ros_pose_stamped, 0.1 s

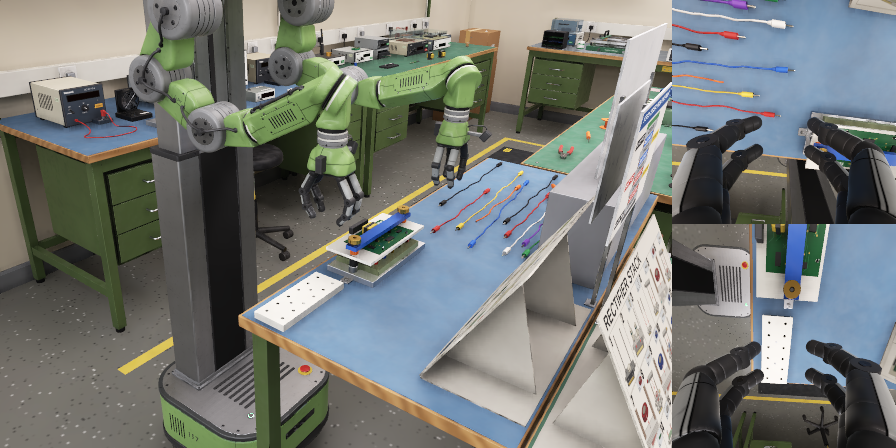R 424 -147 991, 0 1 -100, 100 9 0, 49, tips 18 -33 146, 18 33 146, -18 33 146, -18 -33 147. L 506 247 976, 0 0 -100, 11 -99 0, 50, tips 18 33 146, 18 -33 146, -18 -33 147, -18 33 147. Base. Camera 1042 -1012 1472, -52 74 -43, 81 58 3
right_pose: {position: {x: 0.4239, y: -0.1469, z: 0.9914}, orientation: {x: -0.673, y: -0.740, z: -0.001, w: 0.003}}
right_gripper: {position: 0.0494}
right_thumb: {thumb_x: 0.0181, thumb_y: -0.0328, thumb_z: 0.1461}
right_index: {index_x: 0.0184, index_y: 0.0326, index_z: 0.1463}
right_middle: {middle_x: -0.0184, middle_y: 0.0327, middle_z: 0.1465}
right_ring: {ring_x: -0.0184, ring_y: -0.0326, ring_z: 0.1466}
left_pose: {position: {x: 0.5061, y: 0.2467, z: 0.9758}, orientation: {x: -0.999, y: -0.053, z: 0.002, w: 0.001}}
left_gripper: {position: 0.0496}
left_thumb: {thumb_x: 0.0183, thumb_y: 0.0330, thumb_z: 0.1463}
left_index: {index_x: 0.0184, index_y: -0.0325, index_z: 0.1462}
left_middle: {middle_x: -0.0184, middle_y: -0.0327, middle_z: 0.1466}
left_ring: {ring_x: -0.0184, ring_y: 0.0327, ring_z: 0.1466}
base: {forward: 0.0000, left: 0.0000, turn_left: 0.000}

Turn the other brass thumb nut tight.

finished: true
